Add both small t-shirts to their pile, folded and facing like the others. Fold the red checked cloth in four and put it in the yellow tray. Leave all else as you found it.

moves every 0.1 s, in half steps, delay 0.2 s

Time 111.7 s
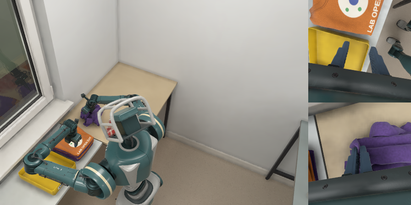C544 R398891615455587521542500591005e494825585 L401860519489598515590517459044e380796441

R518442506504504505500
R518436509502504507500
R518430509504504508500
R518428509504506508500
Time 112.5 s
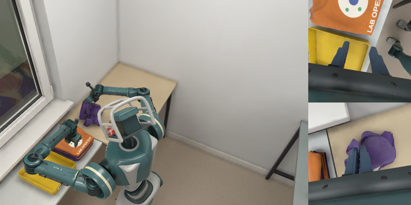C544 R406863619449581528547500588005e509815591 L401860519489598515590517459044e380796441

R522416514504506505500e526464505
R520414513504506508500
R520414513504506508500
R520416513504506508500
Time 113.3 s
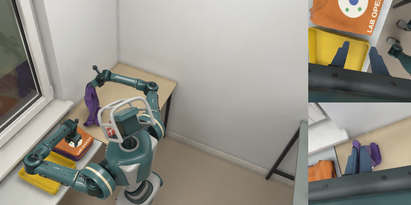C544 R415827624443573537555501584005e520803593 L401859519489598515590517459044e380796441

R514420511506506512500
R515422509507506510500
R514420508507504510500
R513420510509504512500
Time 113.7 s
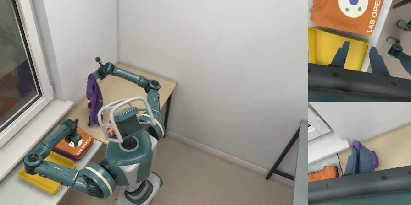C544 R419809627440567543558501581005e522799592 L401860519489598515590517459044e380796441

R513420510507506513500e507476498
R513420510507506513500
R513418510509506512500
R511420509507506510500
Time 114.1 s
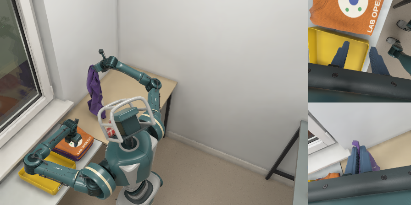C544 R422792629436559549561502579005e523794592 L401859519489598515590517459044e380796441

R511420509506506512500
R511420509507506513500
R511418509509506512500
R510418507509506512500
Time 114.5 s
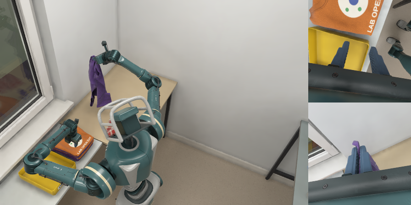C544 R424776630433552553564503577005e522790591 L401860519489598515590517459044e380796441

R510418507509506512500
R510424507507506510500
R505452504504504508500
hold
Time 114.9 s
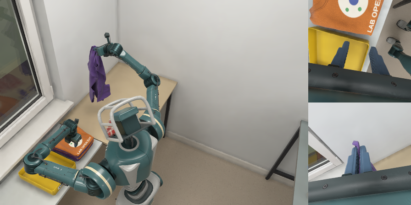C544 R427756632431541560567504574005e520785590 L401860519489598515590517459044e380796441

R500500500
hold
hold
hold
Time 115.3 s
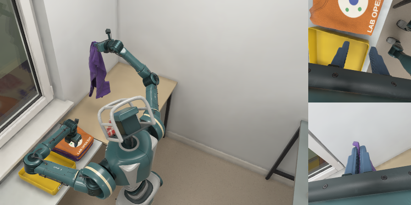C544 R427750633431538562568506573005e518782590 L401860519489598515590517459044e380796441

hold
hold
hold
hold
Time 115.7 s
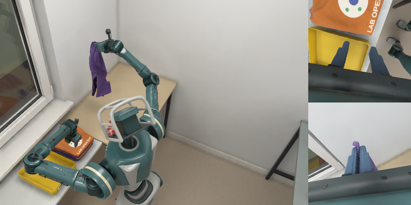C544 R427751633431538562568505573005e518783590 L401860519489598515590517459044e380796441

hold
hold
hold
B497497501
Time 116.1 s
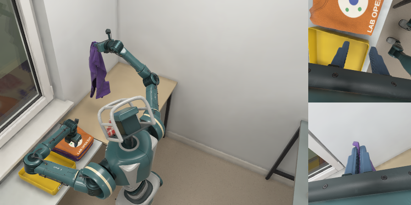C544 R427751633431538562568505573005e518783590 L401860519489598515590517459044e380796441

B489491503
B478482506
B469475508
B465471509
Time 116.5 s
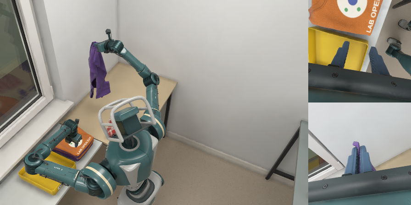C544 R428751633431538561568505573005e520783590 L403860519489598515590516459044e382796441

B465472508
B470476507
B478482506
B488490504
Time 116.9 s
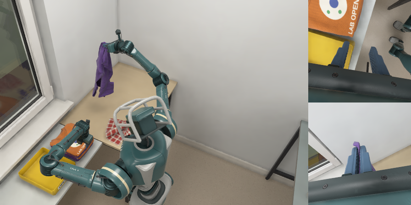C544 R443751632429538560566506575005e535783592 L421859518488598515591517461044e401796440

B497496502
B499494502
B498486504
B495478506
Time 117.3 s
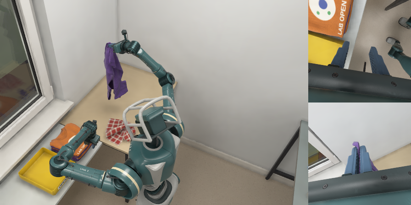C544 R450750632429538559565506576005e542783593 L428859518488598515591517463044e410795439

B493473508
B491469509
B491467510
B492466510
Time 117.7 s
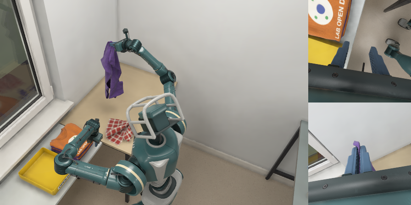C544 R452751637428538558564506577005e546783599 L433859522488598515592517464044e416796443

B492468510
B493472509
B494477507
B496483505
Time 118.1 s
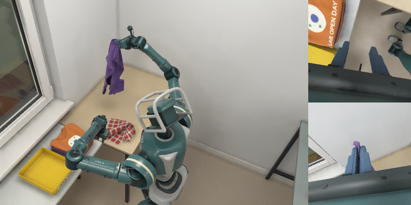C544 R458751645426538555562506579005e552783610 L442860530488598514593517467044e427796450

B497489503
hold
B500497502
B500493505
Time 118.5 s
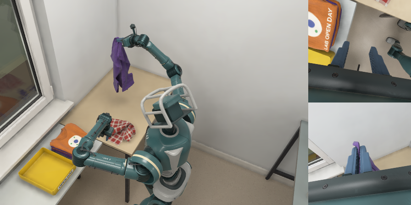C544 R461751650425538554560506580005e556783616 L447860534487598514593517468044e434796454

B500486508
B499481510
B499476512
B499473515
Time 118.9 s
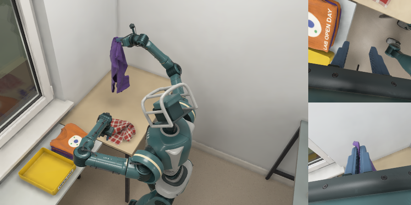C544 R460750650424538553559505580005e556783619 L448860535487598514594517470044e436796455

B499469517
B499467519
B499465520
B499464520
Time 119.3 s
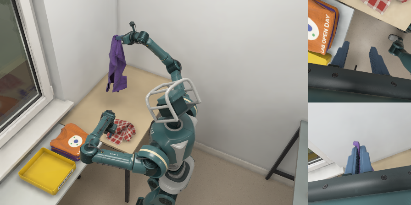C544 R459751656422538550556505583005e556783629 L452860540487598513595517474044e443796460

B499463520
B499463520
B499464520
B499466519
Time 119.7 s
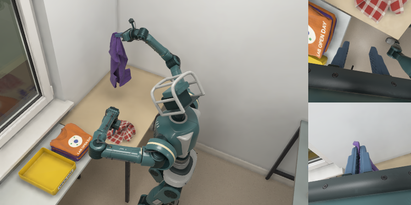C544 R457751664419538545551505586005e555783642 L457860548486598512596517480044e453796467

B499469517
B499472516
B499476514
B499480511
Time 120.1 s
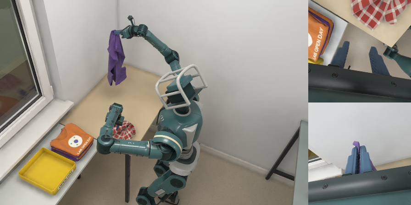C544 R454751672417538540546506589005e554783655 L461860555485598512597517485044e461796474

B499485508
B500490506
B500495503
B500497502
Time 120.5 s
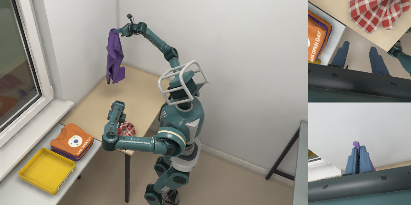C544 R453751676415538537542506590005e553783663 L463860560485598511598517489044e467796479

B499494503
B498489506
B498483509
R502500503500498500500 B497477511
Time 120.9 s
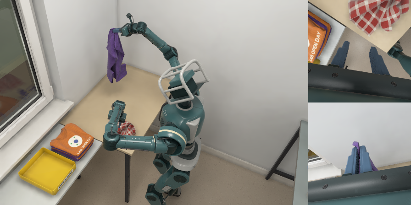C544 R452750676415538537541505591005e552783665 L464860561485598511598517490044e468796480

B497473514
B496470516
B496467517
B496465518
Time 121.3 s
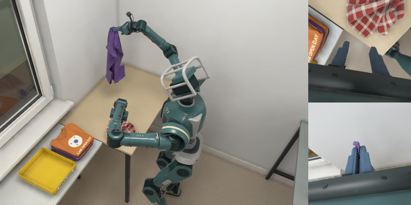C544 R451751681414538533538505592005e552783673 L467860566484598510598517493044e474796485

B496464519
B496464519
B496465518
B496467517
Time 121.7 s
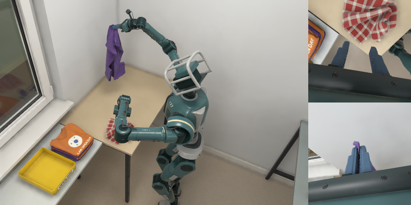C544 R449751688412538528533505594005e550783685 L471860574484598509599517498044e482796494

B496470516
B497474514
B497478512
B498482510
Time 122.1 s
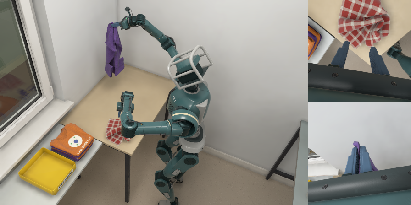C544 R447751695411538524528505596005e548783697 L475860582483598509599517503044e490796502

B498488507
B499494503
hold
hold
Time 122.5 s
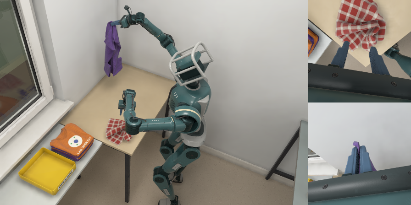C544 R446751699410538521525506597005e546783704 L477860586483598508598517506044e495796507

hold
hold
hold
hold
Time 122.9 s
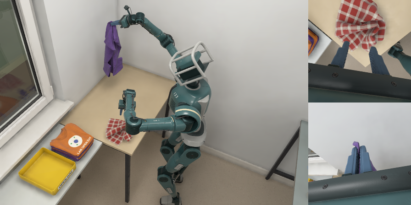C544 R446751698410538521525505597005e546783704 L477860586483598508598517506044e495796507

hold
hold
hold
hold
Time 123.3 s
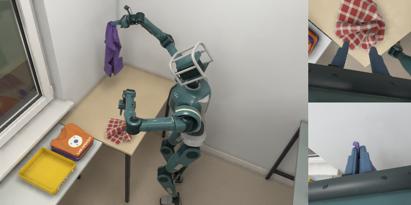C544 R446751699410538521525505597005e546783704 L477860586483598508598517506044e495796507

hold
hold
hold
hold
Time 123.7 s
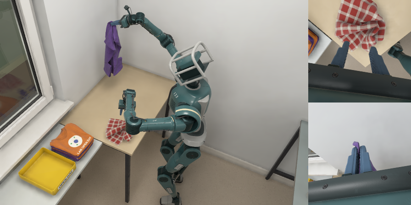C544 R446751699410538521525505597005e546783704 L477860586483598508598517506044e495796507

hold
hold
hold
hold
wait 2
